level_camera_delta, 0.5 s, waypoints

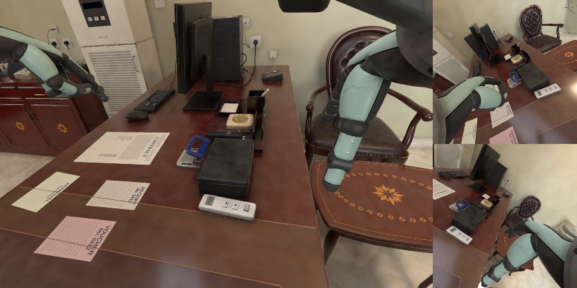R 102 122 171, -18 98 11, 39 -4 92, 81, tips 13 -10 103, 18 89 104, 3 90 105. L -200 106 266, 27 96 -11, -6 -10 -99, 0, tips 28 -66 80, 24 -92 102, 4 -34 54. Camera 436, -5 55 83, 100 8 0

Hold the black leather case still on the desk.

R489617599520533537500t500500500i500500500 L517619580474466450500t500500501m500500500
